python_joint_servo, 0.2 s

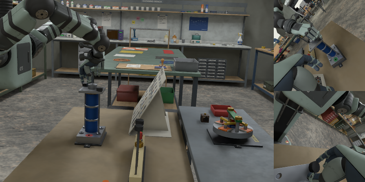R joints 132 17 48 100 13 -58 -110, 398 -11 236, 0 0 -100, -65 76 0, 18, tips 13 18 105, 13 61 106, 6 36 62, -8 34 55. L joints 145 57 46 121 39 -32 -89, 413 173 251, 0 0 -100, -26 97 0, 52, tips 12 -7 105, 20 -71 105, 5 -71 105, -9 -34 55. Torso joints 710. Base. Camera 677 -1355 502, -4 98 -21, 100 5 4
right.servo_j([2.305, 0.301, 0.838, 1.742, 0.232, -1.014, -1.922])
right.gripper.move(0.018)
right.move_thumb(0.013, 0.018, 0.105)
right.move_index(0.013, 0.061, 0.106)
right.move_middle(0.006, 0.036, 0.062)
right.move_ring(-0.008, 0.034, 0.055)
left.servo_j([2.531, 0.994, 0.806, 2.105, 0.684, -0.562, -1.561])
left.gripper.move(0.052)
left.move_thumb(0.012, -0.007, 0.105)
left.move_index(0.020, -0.071, 0.105)
left.move_middle(0.005, -0.071, 0.105)
left.move_ring(-0.009, -0.034, 0.055)
torso.move(0.710)
base.move(0.000, 0.000, 0.000)

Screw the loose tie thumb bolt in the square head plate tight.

right.servo_j([2.324, 0.094, 0.726, 1.580, 0.126, -1.310, -2.252])
right.move_thumb(0.012, 0.018, 0.105)
right.move_middle(0.005, 0.036, 0.063)
left.servo_j([2.532, 0.995, 0.806, 2.106, 0.684, -0.562, -1.561])
left.move_thumb(0.013, -0.007, 0.105)
left.move_index(0.020, -0.072, 0.105)
left.move_middle(0.005, -0.072, 0.105)
